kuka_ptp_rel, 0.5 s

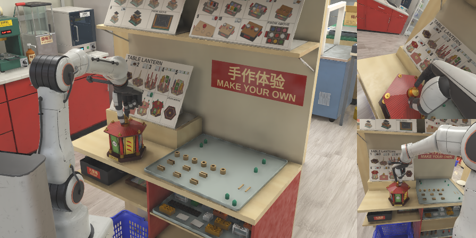R joints 2 0 108 -8 41 -17, 630 6 180, -2 -1 -100, 100 3 -2, 20, tips 21 37 176, 21 97 178, 9 61 105, -14 57 94, -30 56 85. Torso joints 453. Base. Camera -814 -572 831, 90 21 -39, 22 -97 0

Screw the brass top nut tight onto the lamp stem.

PTP_REL {A1 6.78, A2 5.50, A3 -6.32, A4 21.77, A5 14.38, A6 -51.45}
